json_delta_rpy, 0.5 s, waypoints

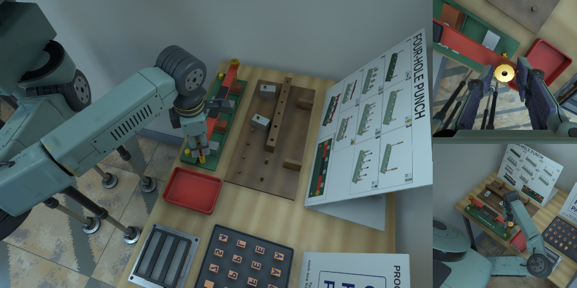R 581 -40 113, 0 0 -100, 38 -93 0, 37. Base. Camera 729 -376 687, -15 50 -85, 98 18 -7

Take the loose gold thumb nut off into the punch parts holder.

{"arm": {"position": {"x": 0.1, "y": 0.0, "z": -0.2}, "rotation": {"roll": 0.1, "pitch": 0.0, "yaw": -64.9}}, "base": {"forward": 0.0, "left": -0.2, "turn_left": 0.0}}
